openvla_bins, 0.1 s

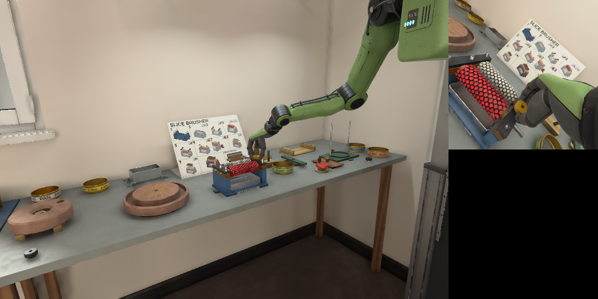R 147 29 1132, 2 95 33, -70 -22 68, 25, tips 15 29 124, 24 70 125, 6 68 125, -10 40 66. Base. Camera 438, -5 -97 -25

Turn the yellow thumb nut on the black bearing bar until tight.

128 128 128 128 128 128 23 128 129 128 128 127 128 128 128 128 128 128 128 128 128 128
